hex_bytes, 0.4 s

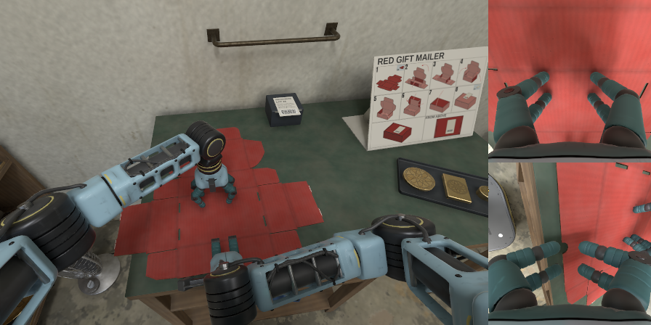R -39 572 194, -9 87 48, -14 -49 86, 21, tips 19 -19 109, 19 19 109, -19 19 109, -19 -19 109. L -84 576 387, 0 100 1, 99 0 17, 58, tips 18 37 131, 19 -37 131, -19 -37 131, -19 37 131. Base. Camera 593, 0 74 67, 100 0 0

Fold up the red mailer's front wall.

7F583A8C87747ED7FECD68008008008008008008008008008008008008008008008008008007D780A8027F1800800800800800800800800800800800800
